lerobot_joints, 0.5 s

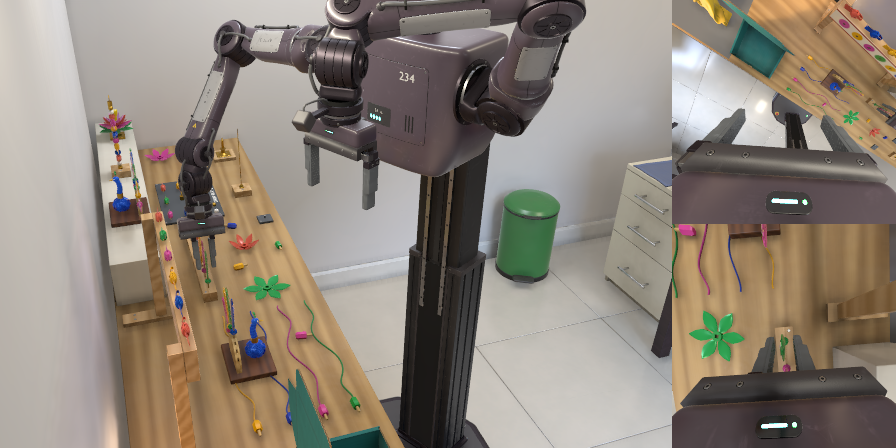R joints 46 86 -97 95 -26 9 35, 328 -428 101, 18 30 -94, 88 -48 1, 26. L joints 149 27 -127 104 -75 48 156, 452 145 559, 0 0 -100, 0 -100 0, 110. Torso joints 924. Base. Camera 1202 837 1083, -63 -59 -50, -68 73 0
{"right_j1.pos": 45.5, "right_j2.pos": 86.1, "right_j3.pos": -97.3, "right_j4.pos": 95.2, "right_j5.pos": -26.3, "right_j6.pos": 9.3, "right_j7.pos": 34.7, "right_grip.pos": 23, "left_j1.pos": 149.0, "left_j2.pos": 27.1, "left_j3.pos": -126.5, "left_j4.pos": 103.6, "left_j5.pos": -75.0, "left_j6.pos": 48.0, "left_j7.pos": 155.8, "left_grip.pos": 100, "t1.pos": 924.1, "forward.pos": 0.0, "left.pos": 0.0, "turn_left.pos": 0.0}

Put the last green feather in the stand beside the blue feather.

{"right_j1.pos": 45.6, "right_j2.pos": 86.1, "right_j3.pos": -97.3, "right_j4.pos": 95.2, "right_j5.pos": -26.3, "right_j6.pos": 9.3, "right_j7.pos": 34.8, "right_grip.pos": 0, "left_j1.pos": 149.0, "left_j2.pos": 27.1, "left_j3.pos": -126.6, "left_j4.pos": 103.6, "left_j5.pos": -75.0, "left_j6.pos": 48.0, "left_j7.pos": 155.8, "left_grip.pos": 100, "t1.pos": 924.1, "forward.pos": 0.2, "left.pos": 0.0, "turn_left.pos": 0.0}
